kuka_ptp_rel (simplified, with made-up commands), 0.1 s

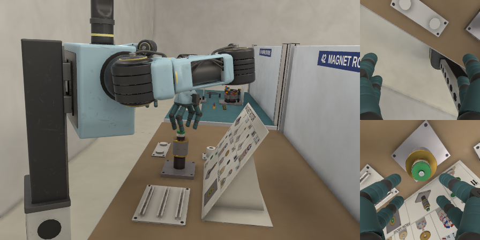R joints 98 3 -93 95 97 -86 73, 364 86 1032, 0 0 -100, 95 33 0, 51, tips 18 -33 131, 19 34 131, -19 33 131, -19 -33 131. L joints 95 99 -80 136 -80 101 -52, 310 352 1076, 0 0 -100, 0 -100 0, 112, tips 19 66 131, 19 -66 131, -19 -66 131, -19 66 131. Torso joints 745. Base. Camera -139 -888 1314, 43 87 -23, 90 -43 5

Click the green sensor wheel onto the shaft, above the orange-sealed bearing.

R: PTP_REL {A1 0.84, A2 2.47, A3 1.20, A4 4.14, A5 1.02, A6 -0.80, A7 1.83}
R: GRIP(50.3)
